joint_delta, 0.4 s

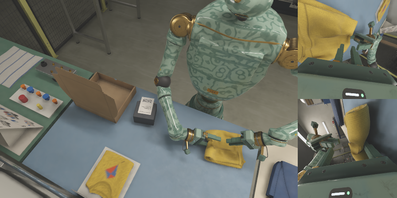R joints 29 10 -51 68 126 -73 15, 363 97 63, -25 94 -24, 5 -23 -97, 90. L joints 8 57 -34 118 98 -53 53, 347 167 100, 19 -74 -65, 16 -63 76, 22. Torso joints 406. Base. Camera 854 -15 1060, -49 -26 -83, -43 90 -3

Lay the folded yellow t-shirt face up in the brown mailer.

R500497499499497503500500 L503536506521516485505500
